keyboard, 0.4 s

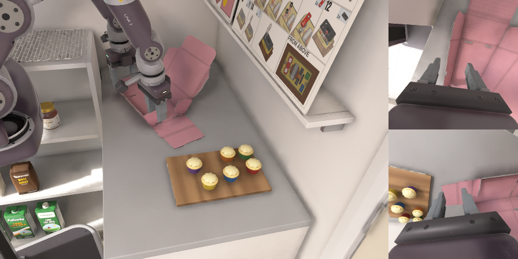R -88 547 755, 4 99 14, -64 -8 76, 40. L -224 578 979, 1 100 0, 82 -1 57, 61. Base. Camera 683, 2 63 78, 100 -4 0

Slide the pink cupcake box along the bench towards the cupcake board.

L> a3 f51 s4 e1
